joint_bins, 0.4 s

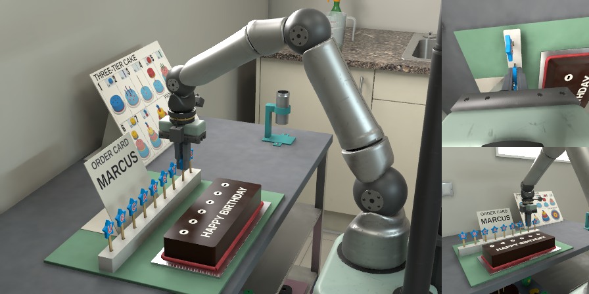R joints 9 24 0 98 0 58 -99, 549 -80 970, 0 0 -100, -100 0 0, 7. Torso joints 473. Camera -115 1374 1688, 33 -86 -39, -93 -36 0

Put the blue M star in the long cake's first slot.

129 120 129 118 128 146 128 19 128
